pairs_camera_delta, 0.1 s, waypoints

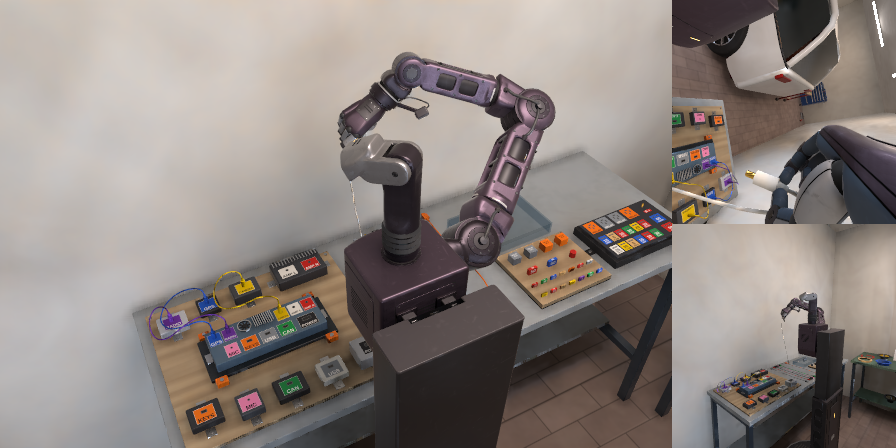R 26 -167 1322, -38 48 79, -64 48 -60, 1, tips 14 29 91, 15 47 92, 6 38 53, -9 36 47, -18 35 42. Base. Camera 1311, -6 -75 -65

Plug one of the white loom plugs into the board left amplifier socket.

position x=+0 y=+0 z=+1 rotation rx=-0.2 ry=+0.0 rz=-0.1 grip=-1 thumb thumb_x=+2 thumb_y=+13 thumb_z=-6 index index_x=+3 index_y=-12 index_z=-8 middle middle_x=+0 middle_y=+0 middle_z=+0 ring ring_x=+0 ring_y=+0 ring_z=+0 little little_x=+1 little_y=-1 little_z=+1 | base forward=+0 left=+0 turn_left=+0.1
